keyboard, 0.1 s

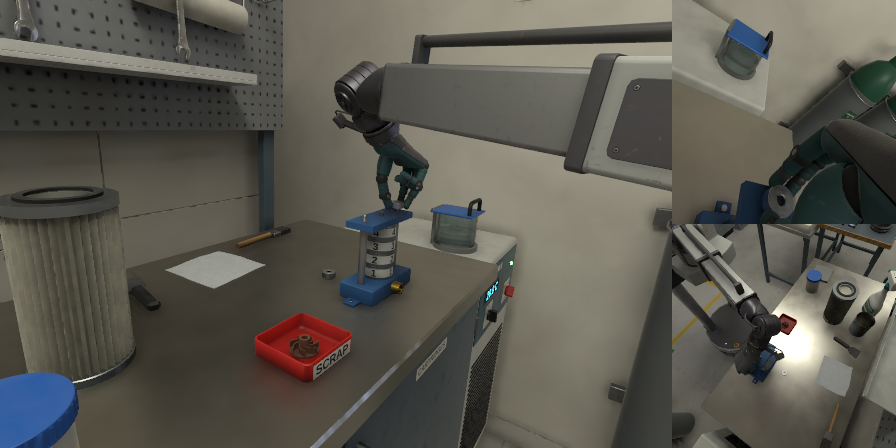R 125 155 750, -1 100 -1, 86 1 50, 19, tips 16 30 121, 24 64 122, 7 65 123, -8 28 66, -17 31 57. Base. Camera 319, 1 26 96, 100 -4 0

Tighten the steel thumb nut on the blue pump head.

> w1 e3 x15 thumb -1 -6 2 index 0 4 1 middle 1 4 1 ring 0 1 1 little 0 0 1
